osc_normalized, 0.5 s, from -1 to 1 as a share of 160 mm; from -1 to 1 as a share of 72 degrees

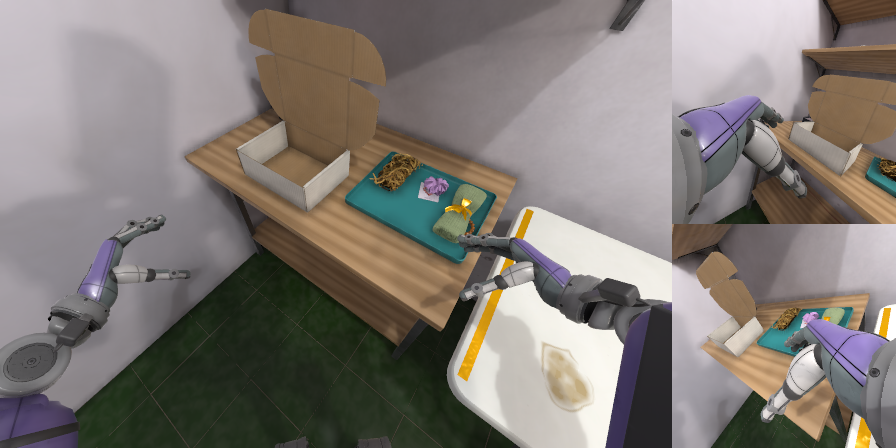R 342 -272 929, 32 76 -57, 90 -43 -6, 96, tips 15 -12 123, 21 106 124, 4 106 125, -13 107 122. L 461 256 925, 55 -67 -50, -83 -40 -39, 96, tips 15 12 123, 21 -106 124, 4 -106 125, -13 -107 122. Base. Head -9 52. Camera 151 -11 1333, 61 -9 -78, -15 -99 0

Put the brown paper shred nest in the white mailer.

[0.000, 0.000, 0.000, 0.000, 0.000, 0.000, -1.00, 0.000, 0.000, 0.000, 0.000, 0.000, 0.000, 0.000, 0.000, 0.000, 0.000, 0.000, 0.000, 0.000, 0.000, 0.000, 0.000, 0.000, 0.000, -1.00, 0.000, 0.000, 0.000, 0.000, 0.000, 0.000, 0.000, 0.000, 0.000, 0.000, 0.000, 0.000, 0.162, 0.005, 0.000, 0.000, 0.000]
